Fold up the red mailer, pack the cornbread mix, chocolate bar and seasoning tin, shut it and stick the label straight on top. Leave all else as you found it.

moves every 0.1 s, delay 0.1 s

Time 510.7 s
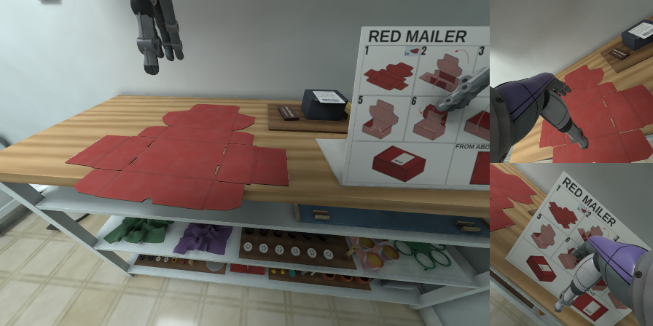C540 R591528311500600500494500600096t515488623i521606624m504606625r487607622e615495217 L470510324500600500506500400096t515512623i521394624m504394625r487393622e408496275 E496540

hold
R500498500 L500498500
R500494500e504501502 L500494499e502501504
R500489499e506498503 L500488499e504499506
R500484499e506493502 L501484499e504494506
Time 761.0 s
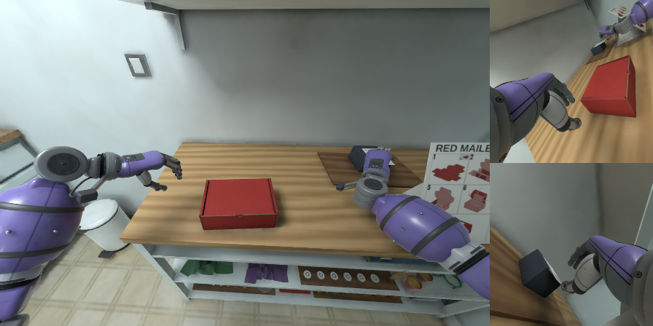C539 R621596369570553548515424563036t515521625i521572625m504573625r487573621e605577258 L444588339525594523430534438036t515479624i521428625m504427625r487427622e402589253 E497539

R510506506501501500500t500501500i500501500
R520511512i500499500m500499500r500499500
R525514515500501500500t500505499
R524512515500501500500t500502500m500498500r500498500
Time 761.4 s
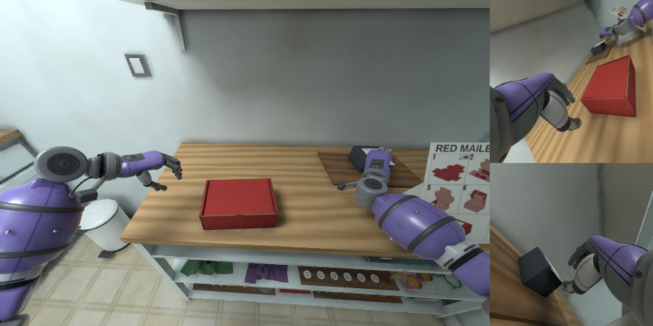C539 R625599371571553547516423562036t515522625i521573625m504573625r487573621e603578260 L444588339525594523430534438036t515479624i521428625m504427625r487427622e402589253 E497539

R520510513t500503499m500499500r500498500
R515506510t500507499i500497500m500498500r500497500
R512504509500500500500t500501500m500498500
R512503508t500503500i500499500m500499500r500497500
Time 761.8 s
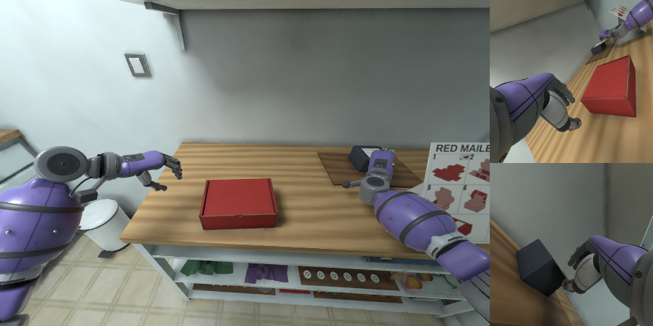C539 R633603376571553547516423562030t515526624i521571625m504571625r488570621e600579265 L444588339525594523430534438036t515479624i521428625m504427625r487427622e402589253 E497539

R512503508t500498501i500499500m500499500
R510503508t500501500r500499500
R506502505t500507498i500495499m500497499
R502500502t499500500i500501500m499500500
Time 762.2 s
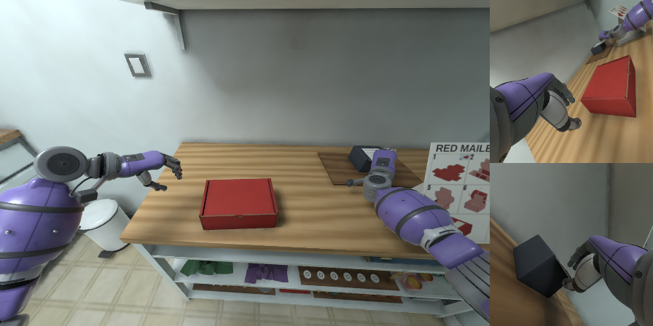C539 R638604380571553546516423562027t515527624i521569625m504569625r488568621e597578269 L444588339525594523430534438036t515479624i521428625m504427625r487427622e402589253 E497539

R501500500t500505499i500498500m500499500
Rt500495501i500501501
Rt500501500i500499500
Rt500496501
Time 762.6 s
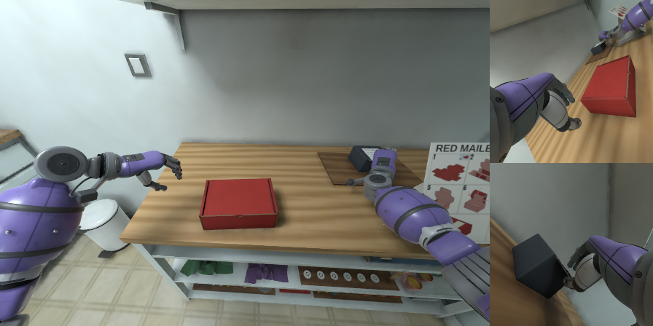C539 R639604380571553546516423562023t515530624i521567625m504568625r488568621e597578270 L444588339525594523430534438036t515479624i521428625m504427625r487427622e402589253 E497539

Rt500500501i500498500m500498500r500498500
Rt500501500i500499500m499500500
R500499500t500506499i500497500m500499500r500496500
Rt500502500m500496500
R500499501t500502500i500499500m500499500r500496500
R500499501t500499501m500499501r500498500
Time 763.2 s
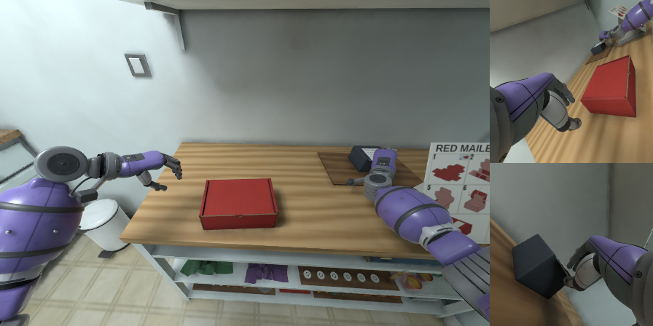C539 R639604380571553546516423562018t515532624i521564625m504565625r488564621e597578270 L444588339525594523430534438036t515479624i521428625m504427625r487427622e402589253 E497539

Ri500499500m500499500r500498500
R500499500t500504499i500498500
Rt500502500i500499501m500498500r500498500
Rt500505500i500496500m500495500r500495500
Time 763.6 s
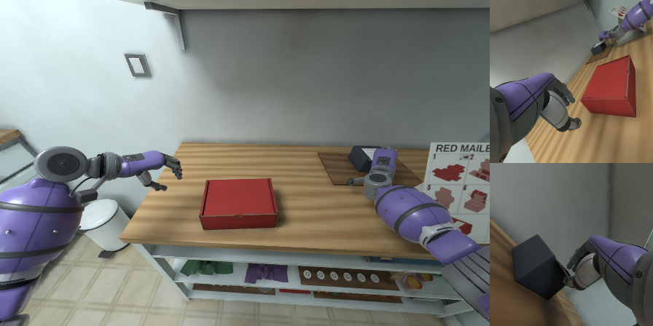C539 R639603381571553546516423562016t515533624i521563625m504564625r488562621e597578270 L444588339525594523430534438036t515479624i521428625m504427625r487427622e402589253 E497539

Ri500496500
Rt500504500i500494500m500495500r500495500
Rt500504500i500495500m500495500r500495500
Rt500504500i500495500m500495500r500495500
